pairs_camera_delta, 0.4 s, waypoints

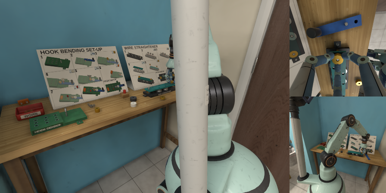R 181 -105 1000, -2 91 42, 8 42 -90, 23, tips 0 -19 146, 17 10 146, -18 10 146. Base. Camera 364, 2 -91 -41

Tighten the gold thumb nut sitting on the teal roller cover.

position x=+0 y=+0 z=+0 rotation rx=-0.1 ry=-7.3 rz=-3.6 grip=+8 thumb thumb_x=+0 thumb_y=-5 thumb_z=+0 index index_x=+4 index_y=+2 index_z=+0 middle middle_x=-4 middle_y=+2 middle_z=+0 | base forward=+0 left=+0 turn_left=+0.0
